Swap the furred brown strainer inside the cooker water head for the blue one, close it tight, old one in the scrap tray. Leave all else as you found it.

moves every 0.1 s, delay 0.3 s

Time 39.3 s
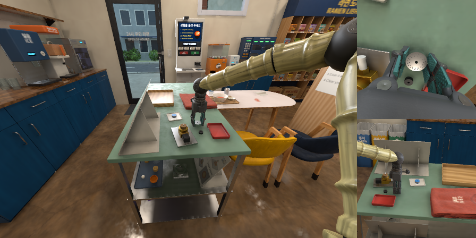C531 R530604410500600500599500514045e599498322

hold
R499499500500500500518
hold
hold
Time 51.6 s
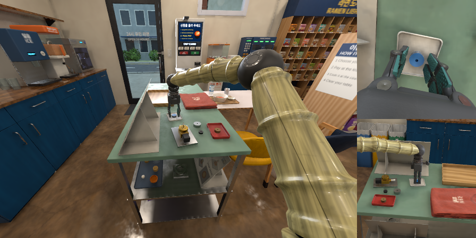C531 R492604439500600500599500514048e560515344

hold
hold
R500489500
R501478498500500500490
R502468491
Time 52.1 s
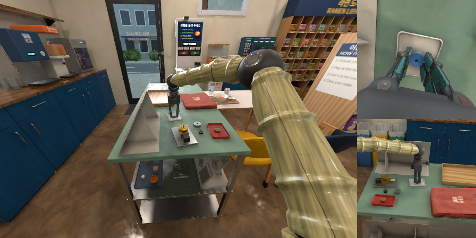C531 R492604439500600500599500514030e560515344

R504465483
R508464470e520471478
R511466459e528467473
R513469452e530465468
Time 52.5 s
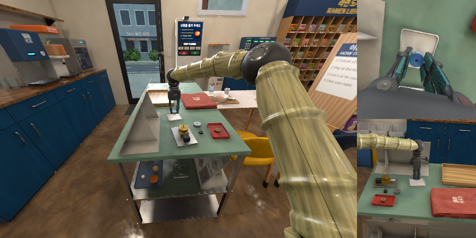C531 R493592435500600500599500514030e562508339

R513473449e529467466
R513477447e529470466
R514480447e529473466
R514485449e527478467
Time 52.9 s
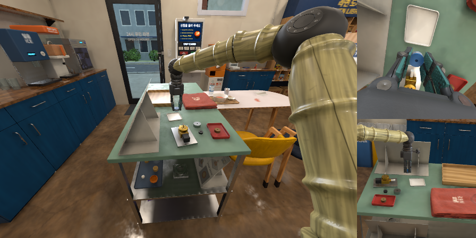C531 R498579416500600501599500514030e575493326

R513490453e524482470
R511498459e520487476
R509505466e517491482
R505513478e510497491
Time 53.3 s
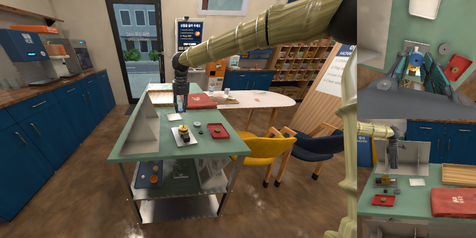C531 R504572394500600501599500514030e586482311

R503517488e505501499
R501515496e502503502
R500510499e500502503
hold
